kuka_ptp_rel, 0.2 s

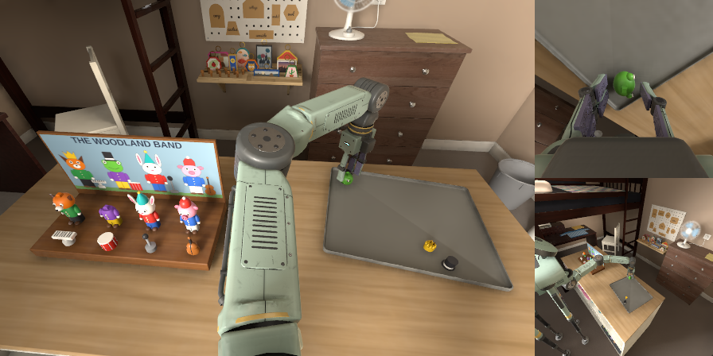R joints -13 99 97 59 78 88 -87, 858 -188 838, 0 0 -100, -67 75 0, 52. Torso joints 615. Base. Head 5 42. Camera 239 7 1351, 74 6 -67, 9 -100 0

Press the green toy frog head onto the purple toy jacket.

PTP_REL {A1 -0.05, A2 -0.81, A3 0.49, A4 0.25, A5 0.45, A6 -0.88, A7 -0.13}
